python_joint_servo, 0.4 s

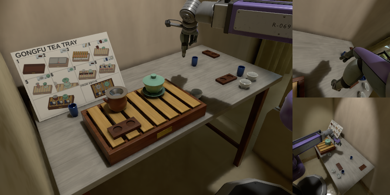R joints -9 89 29 -33 -73 68, 631 5 193, -1 1 -100, 60 -80 -1, 70, tips 15 5 122, 24 90 123, 7 90 123, -9 31 78, -18 32 70. Torso joints 683. Base. Camera 55 735 575, 62 -53 -58, -66 -75 -3
arm.servo_j([-0.163, 1.556, 0.029, -0.582, -1.279, 1.184])
arm.gripper.move(0.070)
arm.move_thumb(0.015, 0.005, 0.122)
arm.move_index(0.024, 0.090, 0.123)
arm.move_middle(0.007, 0.090, 0.123)
arm.move_ring(-0.009, 0.031, 0.078)
arm.move_little(-0.018, 0.032, 0.070)
torso.move(0.683)
base.move(0.000, 0.000, 0.000)

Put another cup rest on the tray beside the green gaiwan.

arm.servo_j([0.009, 1.549, 0.067, -0.596, -1.284, 1.201])
arm.move_middle(0.006, 0.090, 0.123)
arm.move_ring(-0.009, 0.030, 0.077)
arm.move_little(-0.018, 0.033, 0.071)
